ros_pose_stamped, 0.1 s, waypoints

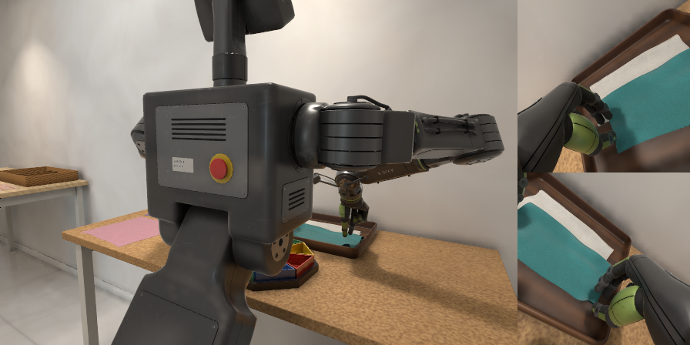R 493 -99 66, 0 6 -100, 100 1 0, 14, tips 15 32 124, 24 61 125, 6 61 126, -10 40 66, -21 39 60. L 537 112 66, 1 -7 -100, -100 1 -1, 17, tips 15 -31 125, 23 -62 125, 6 -63 126, -10 -40 66, -21 -39 60. Base. Camera -445 -352 386, 84 52 -14, 53 -85 1
right_pose: {position: {x: 0.4930, y: -0.0987, z: 0.0661}, orientation: {x: -0.702, y: -0.712, z: -0.020, w: 0.019}}
right_gripper: {position: 0.0139}
right_thumb: {thumb_x: 0.0148, thumb_y: 0.0320, thumb_z: 0.1245}
right_index: {index_x: 0.0238, index_y: 0.0608, index_z: 0.1254}
right_middle: {middle_x: 0.0059, middle_y: 0.0610, middle_z: 0.1255}
right_ring: {ring_x: -0.0098, ring_y: 0.0402, ring_z: 0.0658}
right_little: {little_x: -0.0212, little_y: 0.0391, little_z: 0.0597}
left_pose: {position: {x: 0.5374, y: 0.1120, z: 0.0657}, orientation: {x: 0.703, y: -0.710, z: 0.030, w: 0.021}}
left_gripper: {position: 0.0165}
left_thumb: {thumb_x: 0.0154, thumb_y: -0.0307, thumb_z: 0.1246}
left_index: {index_x: 0.0233, index_y: -0.0619, index_z: 0.1253}
left_middle: {middle_x: 0.0061, middle_y: -0.0626, middle_z: 0.1256}
left_ring: {ring_x: -0.0097, ring_y: -0.0399, ring_z: 0.0660}
left_little: {little_x: -0.0213, little_y: -0.0395, little_z: 0.0597}
base: {forward: 0.0000, left: 0.0000, turn_left: 0.000}

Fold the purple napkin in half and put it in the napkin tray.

right_pose: {position: {x: 0.5009, y: -0.0969, z: 0.0765}, orientation: {x: -0.702, y: -0.712, z: -0.020, w: 0.019}}
right_gripper: {position: 0.0387}
right_thumb: {thumb_x: 0.0148, thumb_y: 0.0170, thumb_z: 0.1245}
right_index: {index_x: 0.0238, index_y: 0.0763, index_z: 0.1254}
right_middle: {middle_x: 0.0059, middle_y: 0.0765, middle_z: 0.1255}
right_ring: {ring_x: -0.0099, ring_y: 0.0402, ring_z: 0.0661}
right_little: {little_x: -0.0210, little_y: 0.0390, little_z: 0.0598}
left_pose: {position: {x: 0.5423, y: 0.1143, z: 0.0721}, orientation: {x: 0.706, y: -0.707, z: 0.028, w: 0.023}}
left_gripper: {position: 0.0403}
left_thumb: {thumb_x: 0.0154, thumb_y: -0.0167, thumb_z: 0.1247}
left_index: {index_x: 0.0233, index_y: -0.0769, index_z: 0.1253}
left_middle: {middle_x: 0.0061, middle_y: -0.0771, middle_z: 0.1256}
left_little: {little_x: -0.0211, little_y: -0.0395, little_z: 0.0598}
base: {forward: 0.0000, left: -0.0009, turn_left: 0.000}
